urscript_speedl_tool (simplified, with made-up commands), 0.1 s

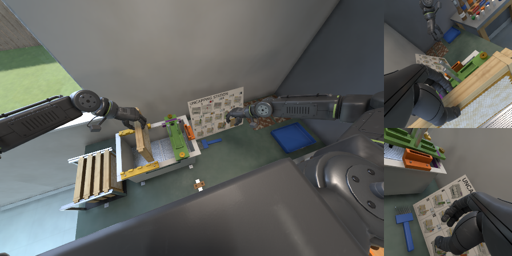R 218 568 397, 0 100 0, -81 0 58, 24, tips 13 21 104, 20 57 105, 5 57 105, -9 34 56, -18 33 50. L -235 465 301, 0 100 0, -95 0 -32, 21, tips 13 -23 104, 20 -57 105, 5 -57 105, -8 -36 47, -18 -35 42. Base. Head -19 57. Camera 864, 0 84 54, 100 0 0

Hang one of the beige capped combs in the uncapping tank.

right: speedl(in_tool([0.000, 0.000, 0.000, 0.00, 0.00, 0.00]), a=5)
right: rq_move(181)
right: set_thumb([0.000, 0.000, 0.000])
right: set_index([0.000, 0.000, 0.000])
right: set_middle([0.000, 0.000, 0.000])
right: set_ring([0.000, 0.000, 0.000])
right: set_little([0.000, 0.000, 0.000])
left: speedl(in_tool([-0.011, 0.002, 0.034, 0.00, 0.00, 0.00]), a=5)
left: rq_move(235)
left: set_thumb([0.000, 0.000, 0.000])
left: set_index([0.000, 0.000, 0.000])
left: set_middle([0.000, 0.000, 0.000])
left: set_ring([0.000, 0.000, 0.000])
left: set_little([0.000, 0.000, 0.000])
set_base([0.000, 0.000, 0.00])
set_head([0.00, 0.00])
